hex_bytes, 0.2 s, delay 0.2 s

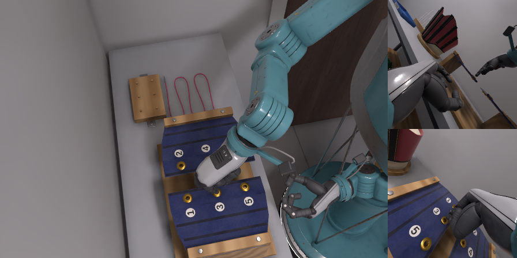R 24 768 319, 0 100 0, -92 0 -39, 0, tips 21 44 80, 17 48 125, 6 44 75. L 181 852 347, -94 -10 31, 31 0 95, 15, tips 18 -26 107, 17 -68 107, 6 -43 75. Base. Camera 1674, -2 85 52, 100 3 0

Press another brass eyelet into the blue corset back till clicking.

7FE800879800800800FFF800800800800800800800800800800800800800800800D8C800800800800800800800800800800800800
